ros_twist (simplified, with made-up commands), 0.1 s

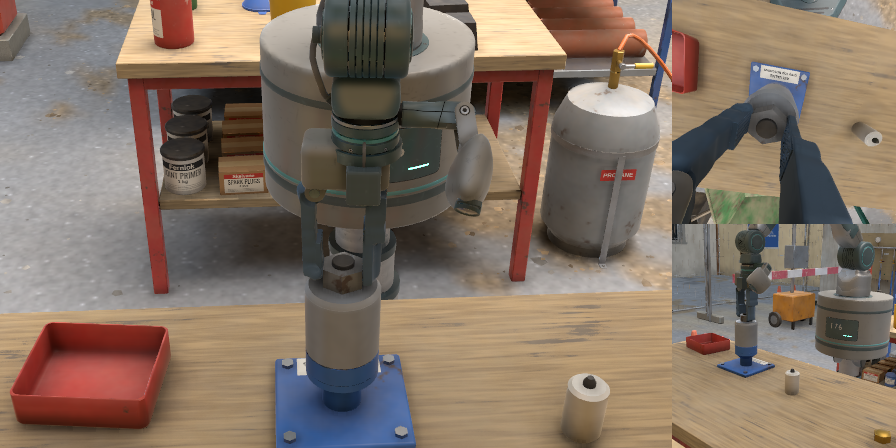R 581 -190 191, 0 0 -100, 33 94 0, 39. Camera 1312 -430 721, -82 24 -53, 28 96 0

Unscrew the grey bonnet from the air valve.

twist: {linear: {x: -0.041, y: -0.003, z: 0.001}, angular: {x: 0.00, y: -0.02, z: 2.21}}
gripper: {position: 0.030}
